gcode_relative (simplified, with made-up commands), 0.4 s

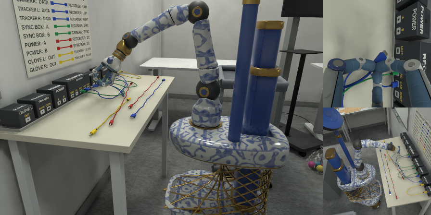R 556 101 883, 50 42 -76, 84 -45 30, 1, tips 0 -11 132, 5 2 130, -8 5 132. Base. Camera 74 1070 1156, 18 -92 -35, -98 -19 1

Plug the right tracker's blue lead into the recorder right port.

G91 G1 X8.3 Y-40.9 Z-2.9 A1.4 B-1.0 C-15.4 S0.0
M100 (middle) 1.0 0.0 0.0
